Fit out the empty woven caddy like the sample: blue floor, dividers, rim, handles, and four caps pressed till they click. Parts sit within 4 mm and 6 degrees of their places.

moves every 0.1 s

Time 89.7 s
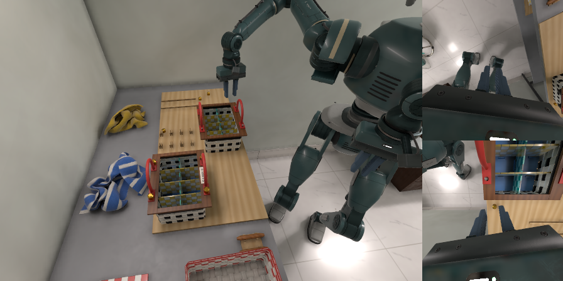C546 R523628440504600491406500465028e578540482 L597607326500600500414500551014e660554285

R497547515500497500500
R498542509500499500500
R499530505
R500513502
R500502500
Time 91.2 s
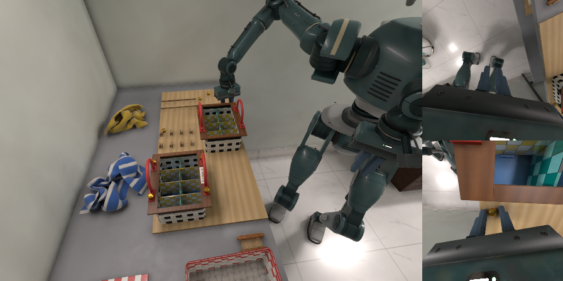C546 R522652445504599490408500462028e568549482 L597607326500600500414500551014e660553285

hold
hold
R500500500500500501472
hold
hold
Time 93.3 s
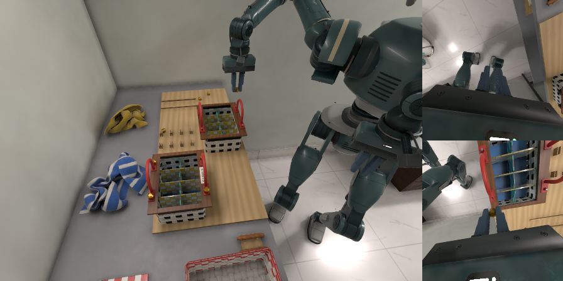C546 R528610425501600490401500484015e580533479 L597607326500600500414500551014e660553285

R502513490499504500500
R501519494
R501514497500501500500
hold
hold
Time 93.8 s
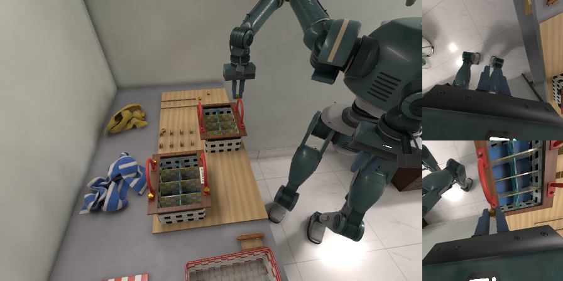C546 R529616422501599490401500488015e576533479 L597607326500600500414500551014e660553285

hold
R500506501
R500512501
R500515501
R500515502
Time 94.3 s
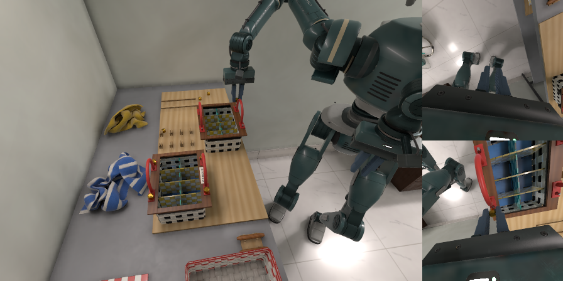C546 R529621423501599490401500488015e574534478 L597607326500600500414500551014e660554285

R500515501
R500514500
R500513500
R500511500
hold
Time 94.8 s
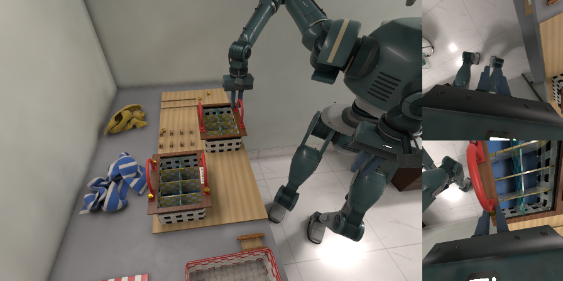C546 R529628423501599490401500488015e570535478 L597607326500600500414500551014e660554285

hold
hold
hold
R500501500500500500513
hold
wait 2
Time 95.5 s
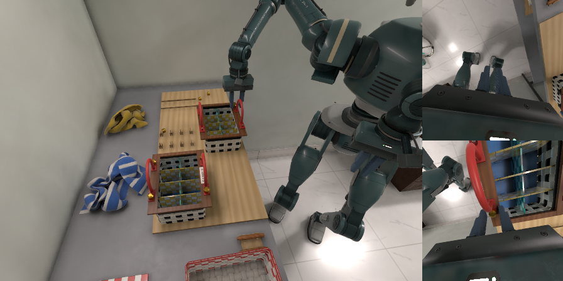C546 R529628423501599490401500488028e570535478 L597607326500600500414500551014e660554285

R500495500
R500486500
R502483500501500500500
R503489501504500501500
R505496501506500501500
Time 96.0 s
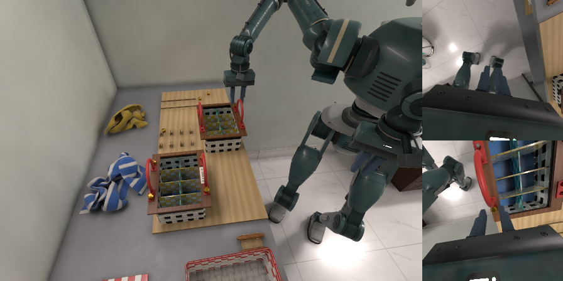C546 R529623423501600492401500488028e573533478 L597607326500600500414500551014e660554285

R506499501507500501500
R506500501506500500500
R508503501
R506506500
R504509500
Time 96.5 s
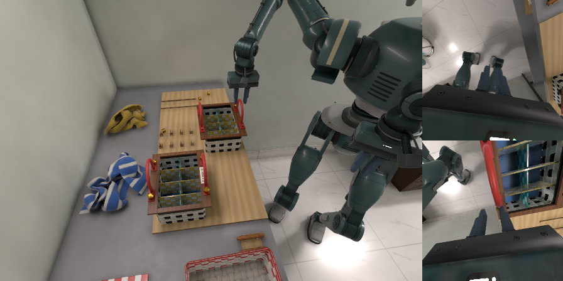C546 R533624424500600500401500488028e571530476 L597607326500600500414500551014e660554285

R501510500
R501511500
R501514500e492507500
R500516501
R500518501
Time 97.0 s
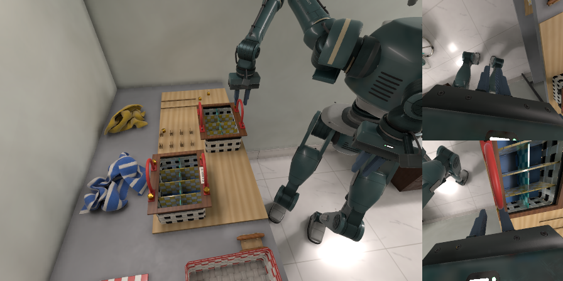C546 R533625424497600500401497488027e571531476 L597607326499600500414499551014e660554285

hold
hold
R500502501
R500488501
R499474501
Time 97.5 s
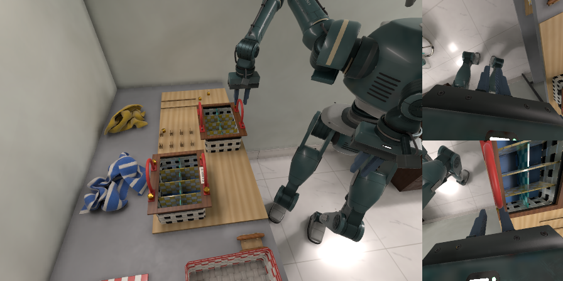C546 R533624424499600500401499488028e572531476 L596607326500600500414500551014e660554285

R500466502e518496504
R496473509e517504507
R490484517e514510509
R484495529e513522513
R480504538e511534516
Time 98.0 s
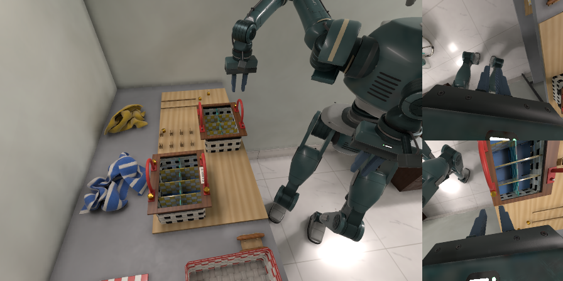C546 R529612431500600500401500488028e581535480 L597607326500600500414500551014e660554285

R477512543e508532514
R476517544e502520507
R476520544
R477522543
R477525542
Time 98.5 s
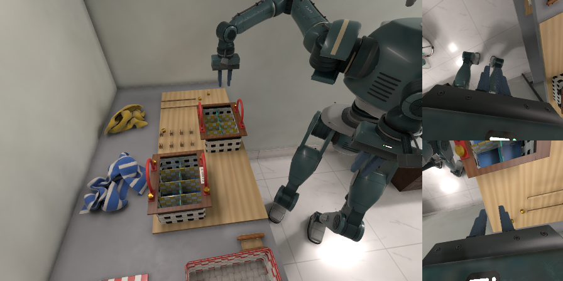C546 R516621454501600500401501488028e582546485 L597607326500600500414500551014e660554285

R477526541
R478527540
R478529540500499501500
R479531538
R480532536
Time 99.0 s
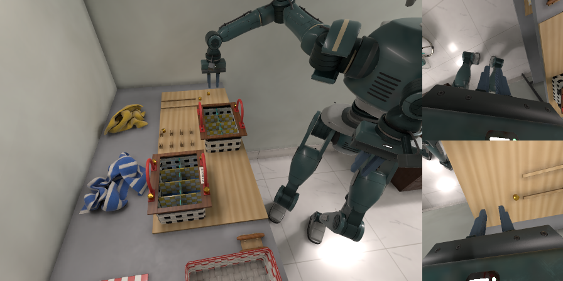C546 R505634473500600499401500487028e574555485 L597607326500600500414500551014e660554285

R485530527
R490525518
R495514508
R498504502
hold
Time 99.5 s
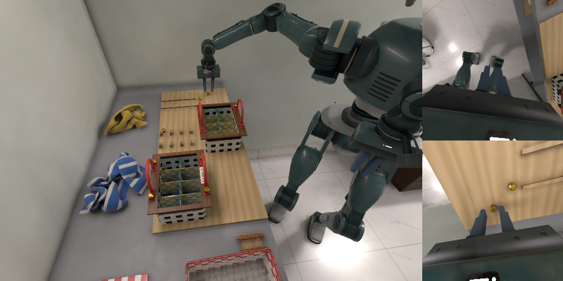C546 R499646483500600500401500487028e568561484 L597607326500600500414500551014e660554285

R500500500
R500501500
R499506501
R499512501501500500500
R499514501
R499513500
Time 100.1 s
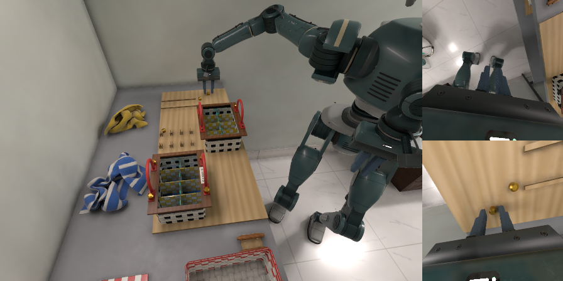C546 R499650484500600501401500487028e567563483 L597607326500600500414500551014e660554285

R499508500
R500503500
hold
hold
hold
R500500500500500500472
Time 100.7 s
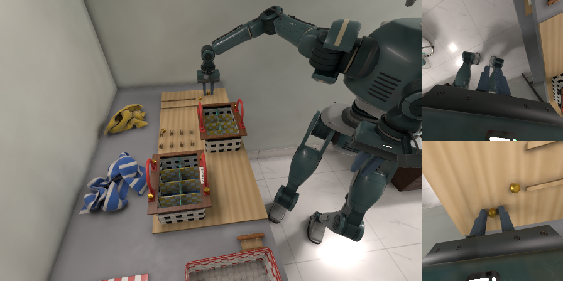C546 R499652484500600501401500487027e566564483 L597607326500600500414500551014e660554285

hold
hold
hold
R500499499
R500491497
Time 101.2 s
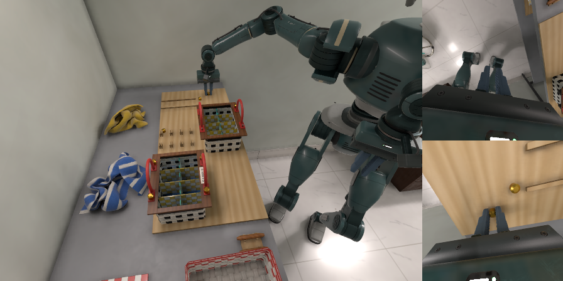C546 R499652484500600501401500487015e566563483 L597607326500600500414500551014e660554285

R499482493
R498473484
R496467473e503487500
R495464466
R494466463
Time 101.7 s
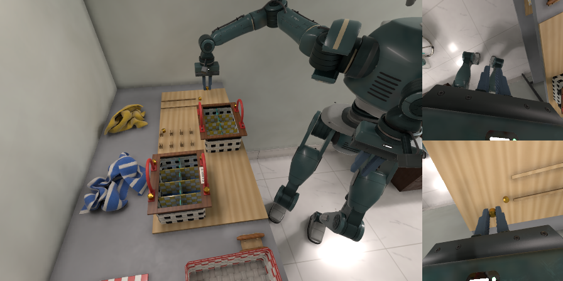C546 R497636471500600501401500487015e568557483 L597607326500600500414500551014e660553285

R494468461
R494469459
R494471458
R494472457
R493473457
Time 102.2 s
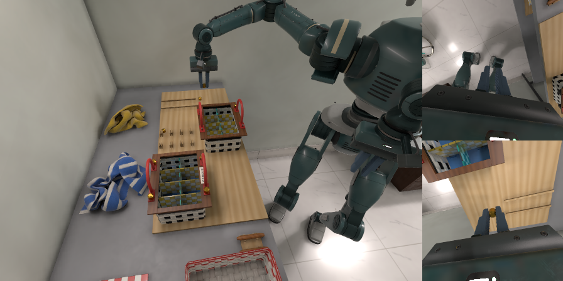C546 R495620449500600501401500487015e563551480 L597607326500600500414500551014e660554285

R493475457500501500500
R493477454
R493480454e475505487
R494487456
R494493460
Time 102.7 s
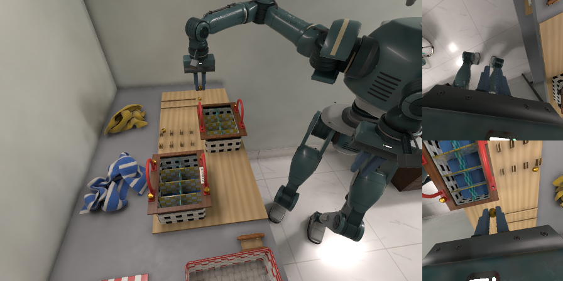C546 R492610427500600501401500488015e551551474 L597607326500600500414500551014e660553285

R495503469
R496511479
R498518489
R500520495
R500514498
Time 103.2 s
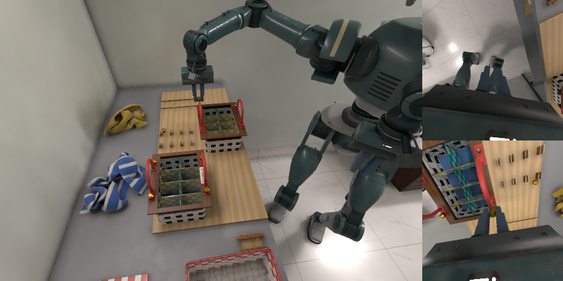C546 R491617417500600501401500488015e544553469 L597607326500600500414500551014e660553285

R500505500
hold
hold
R500511502
R500522504499500500500
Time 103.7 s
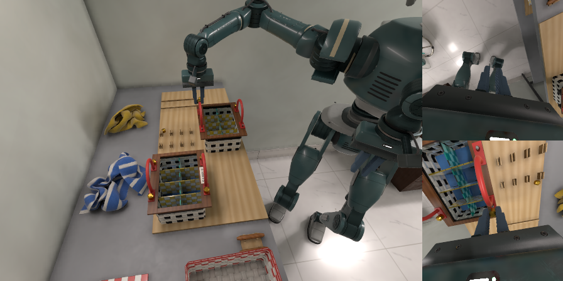C546 R491620418500600500401500488015e544553469 L597607326500600500414500551014e660553285

R500523503
R500517501
R500513500
R500511500
R500506500
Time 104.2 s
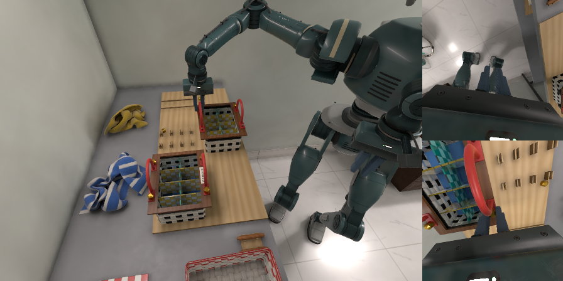C546 R490628418500600500401500488015e544554468 L597607326500600500414500551014e660553285

hold
hold
hold
hold
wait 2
R500501500500500499513
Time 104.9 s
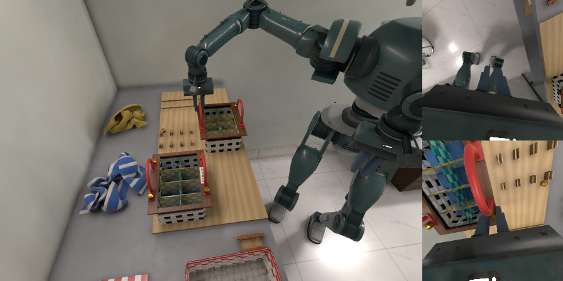C546 R490628418500600500401500488015e544554468 L597607326500600500414500551014e660554285

hold
hold
hold
R501496500
R500488500
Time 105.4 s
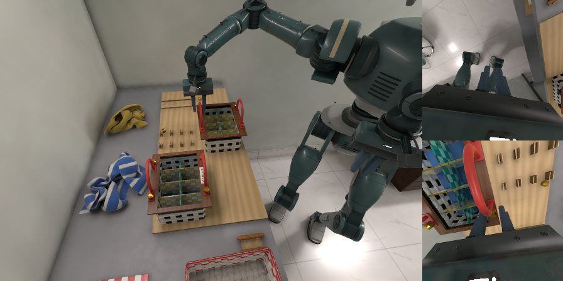C546 R491628418500600500401500488028e543554468 L597607326500600500414500551014e660553285

R498483500
R494486499
R491494499
R490501499
R491505499
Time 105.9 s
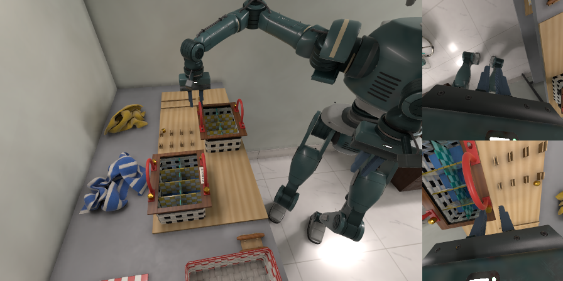C546 R487623418501600500401500488028e542554467 L597607326500600500414500551014e660553285

R495508500
R499510500
R500511500
R500515500
R500517500
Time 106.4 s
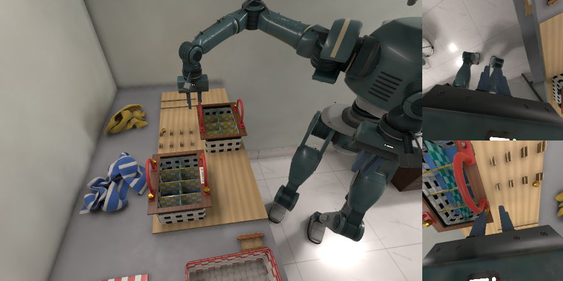C546 R486625418500600499401500488028e541554466 L597607326499600500414499551014e660553285

R500518500
hold
hold
hold
R500504500
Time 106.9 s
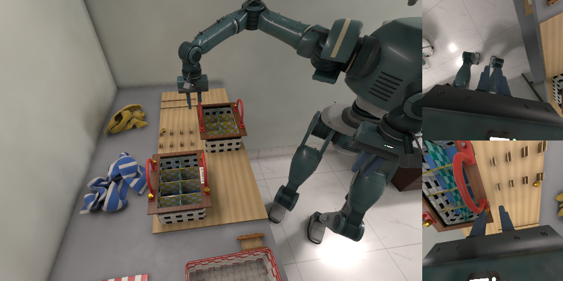C546 R486625418501600499401501488028e541555466 L597607326499600500414499551014e660554285

R500490500e504501504
R499475500e505501505
R498465499
R493474499500501501500
R486488498500503500500
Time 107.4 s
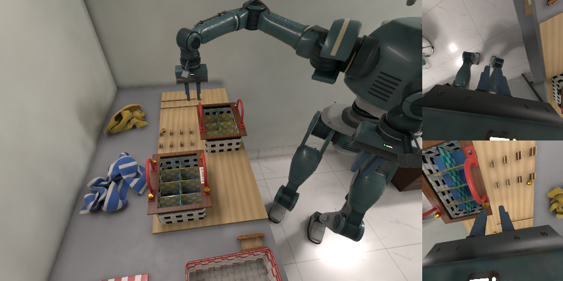C546 R485614417500600500401500488028e542555467 L597607326500600500414500551014e660553285

R477503496500505500500
R469514494500506500500
R464524493500507500500
R463531493501508501500
R463536493501508501500
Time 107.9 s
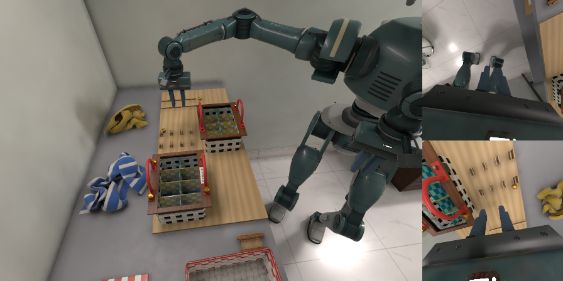C546 R469622414501600500400501500028e531560456 L597607326500600500414500551014e660553285

R465539494500507501500
R467540494500507501500
R469540495500507501500
R477536496500505500500
R485529497500503501500
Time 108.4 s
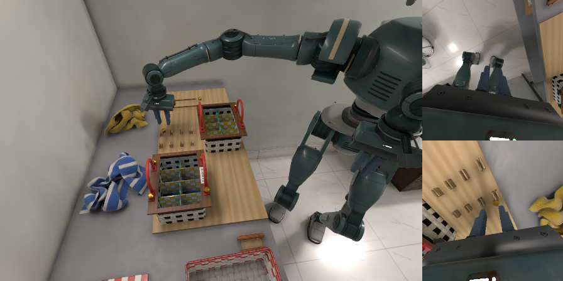C546 R453642411501600500401501512028e521572436 L597607326500600500414500551014e660553285

R492516499
R497505500
hold
hold
R500500500500500500496
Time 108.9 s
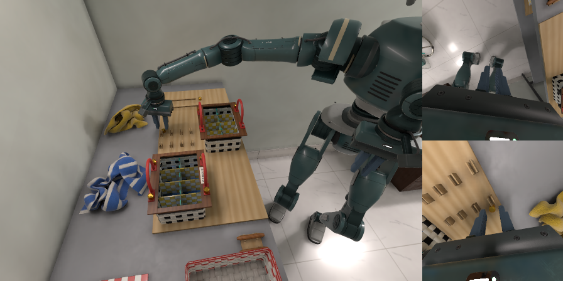C546 R451646411500600500401500513028e521574433 L597607326500600500414500551014e660553285

hold
R500501500
R501503500
R502506500
R501509500
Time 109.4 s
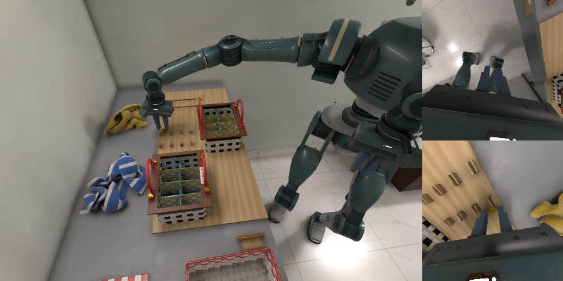C546 R451648411500600500401500513024e521574433 L597607326500600500414500551014e660553285

R500510500
R500510500
R500509500
hold
hold
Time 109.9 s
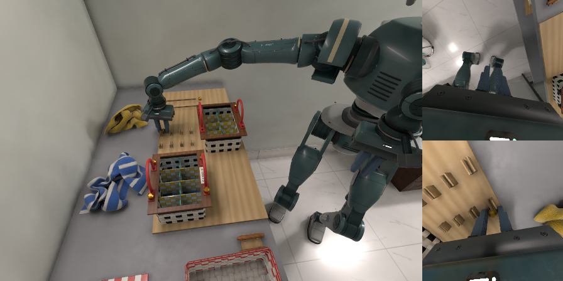C546 R451652411500600500401500513024e520576432 L597607326500600500414500551014e660553285

hold
R500500500500500500476
hold
hold
hold
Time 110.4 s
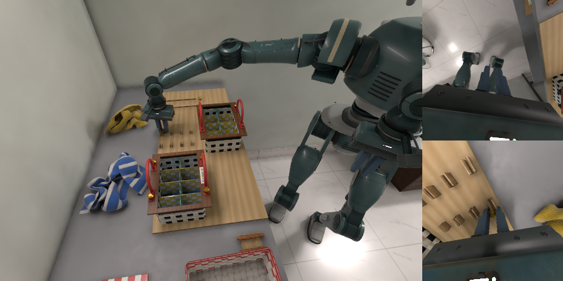C546 R451652411500600500401500513015e520576432 L597607326500600500414500551014e660553285

R500493500
R500480500
R502466499
R507455497
R513451493
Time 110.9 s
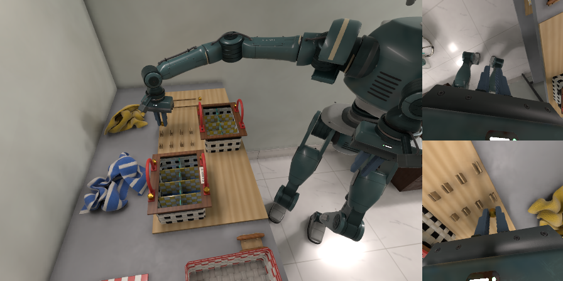C546 R452642410500600500401500513015e522571437 L597607326500600500414500551014e660553285

R520452489500499500500
R527457484
R532462482500499499500
R536468479500499499500
R539473477500498499500
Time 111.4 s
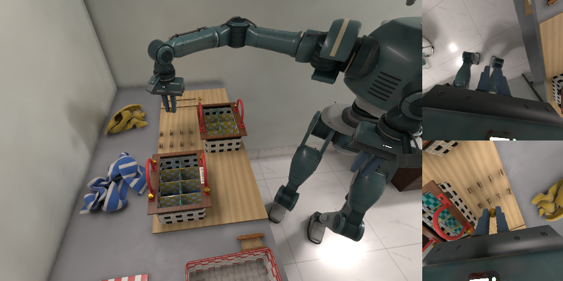C546 R467617402499600500401499511015e527564449 L597607326500600500414500551014e660553285

R542479476
R545485474500499499500e505499510
R543494475500499499500
R537503478
R528513483499499499500
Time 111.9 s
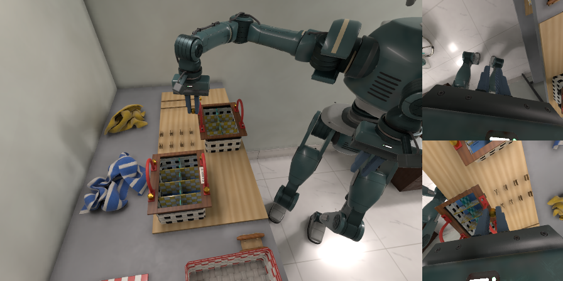C546 R489611390499600500400499509015e529562453 L597607326500600500414500551014e660554285

R518520490499499499500
R509517495
R504509498
hold
hold
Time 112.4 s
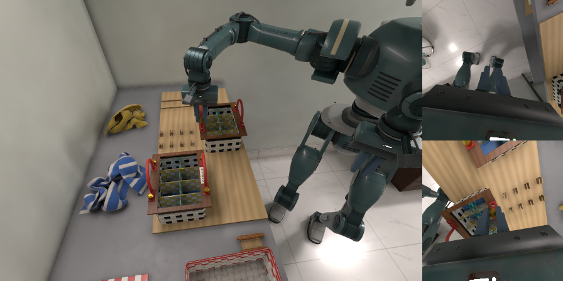C546 R494617387500600500400500509015e530562454 L597607326500600500414500551014e660553285

hold
R499511502501499500500
R500522503
R500523502
R500517501
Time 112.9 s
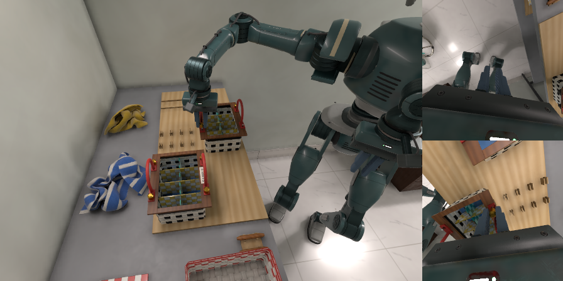C546 R494624388500600501400500508015e530562454 L597607326500600500414500551014e660554285

R500513500
R500510500
R500506500
hold
hold
hold
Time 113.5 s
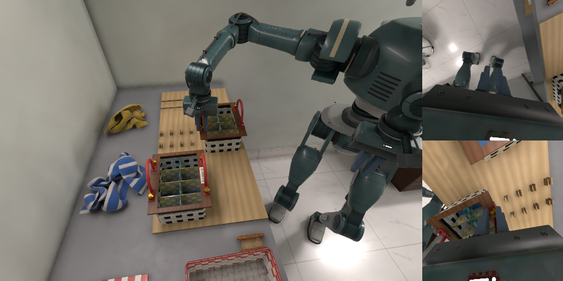C546 R494628388500600500400500508015e530562453 L597607326500600500414500551014e660553285

R500501500500500500513
hold
hold
hold
R500495500
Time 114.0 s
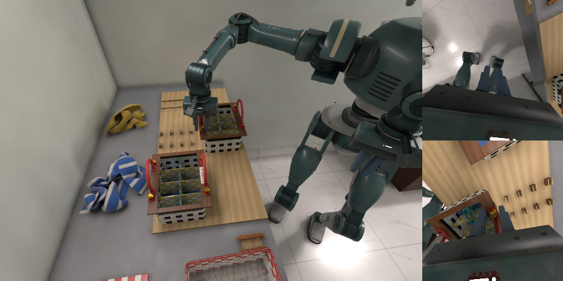C546 R494628388500600500400500508028e530562453 L597607326500600500414500551014e660554285

R500486500
R498483500
R493487501
R490496501
R490502501
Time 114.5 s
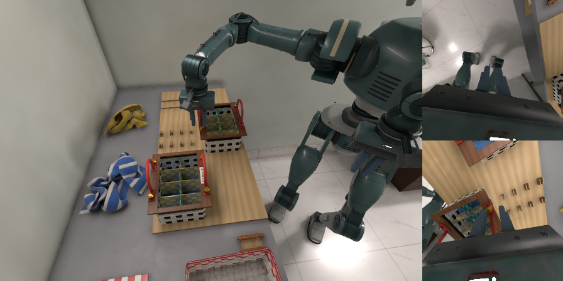C546 R491623388500600500400500508028e529562453 L597607326500600500414500551014e660553285

R493506501
R497509500
R499510500
R500512500
R500515500
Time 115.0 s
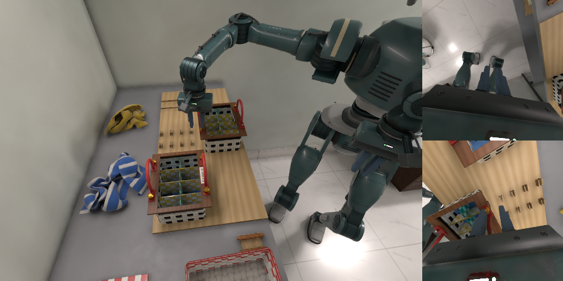C546 R490625388500600500400500508028e529562452 L597607326499600500414500551014e660553285

R500518500
R499518500
hold
hold
hold
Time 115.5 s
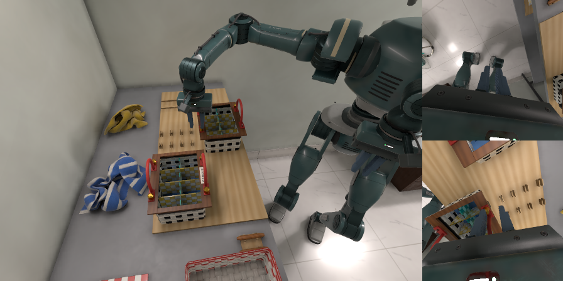C546 R490625388501600500400501508028e529563452 L597607326499600500414499551014e660554285

R500503500
R500487500
R499469501
R500458504500502502500
R501464510500505501500
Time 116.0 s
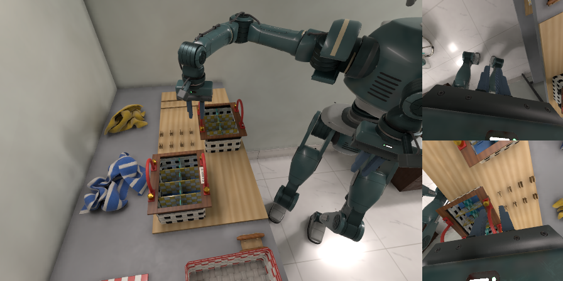C546 R490612389500600500400500509028e529562453 L597607326500600500414500551014e660554285

R500474518500509500500e508498512
R500484528500513500500
R500492534500516500500
R500500538500518500500
R499505539500518500500
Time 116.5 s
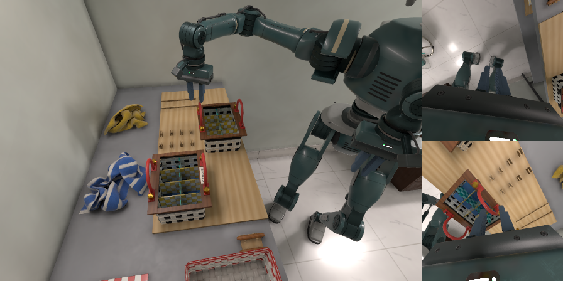C546 R490607404500600500405500533028e537559462 L597607326500600500414500551014e660554285

R500508540500518500500
R500510539500519500500
R500513539500519500500e521496517
R500515539500518500500e520497515
R500517540500518500500e518499513
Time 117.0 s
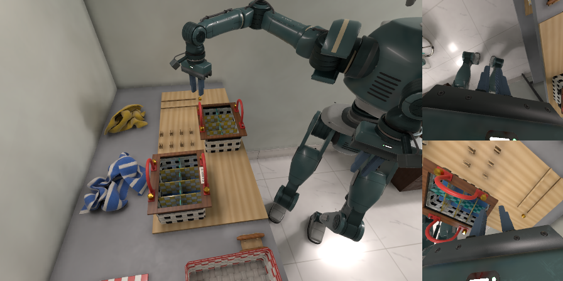C546 R489613425500600500422500563028e548556472 L597607326500600500414500551014e660554285

R500518539500518500500
R499519539500519500500
R500520539501519500500
R500522539501518500500
R500523539500518500500
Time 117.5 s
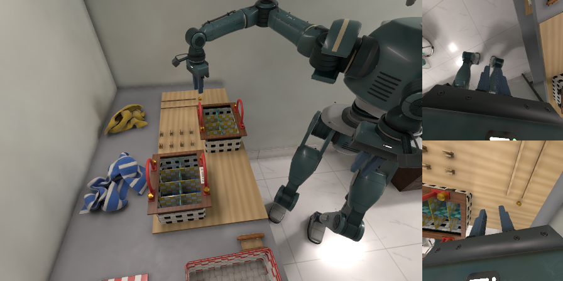C546 R489624448500600500450500587028e556555477 L597607326500600500414500551014e660553285

R500525539500518500500
R500527540500519500500
R500530538500518501500
R500533536501517501500
R500532528501513500500
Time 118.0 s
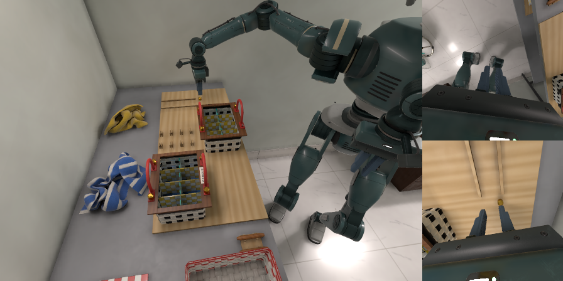C546 R488640468500600500481500598028e558558479 L597607326500600500414500551014e660553285

R500527519500509500500e495512499
R499516508e499510500
hold
R500500500
hold
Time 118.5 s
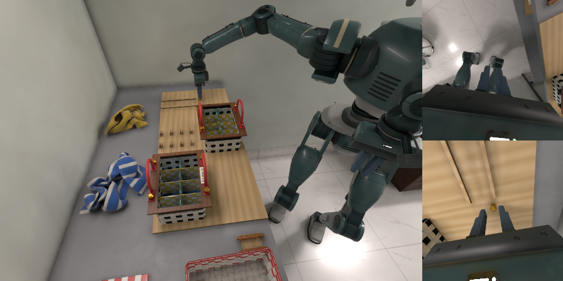C546 R488646472500600500486500599028e557562479 L597607326500600500414500551014e660554285

hold
hold
R500506501
R500513501500501500500
R499516501
R499513500
